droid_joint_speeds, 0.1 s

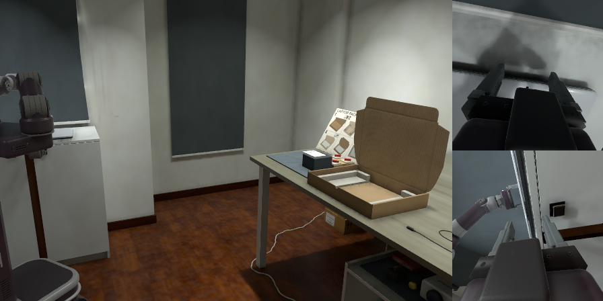R joints -60 52 75 39 12 -76 87, 374 266 115, 67 75 -1, 0 -1 -100, 60. L joints 30 68 9 46 -8 40 24, 590 524 130, 21 22 -95, 76 -65 1, 93. Torso joints 725. Base. Camera -930 -1646 662, 85 45 -27, 47 -88 1

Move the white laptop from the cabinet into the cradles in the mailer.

[0.00, 0.02, -0.02, -0.01, 0.00, 0.02, 0.00, 0.36, -0.06, -0.46, 0.30, 0.55, 0.01, -0.23, 0.06, 0.00, 0.000, -0.003, -0.003, 0.00]
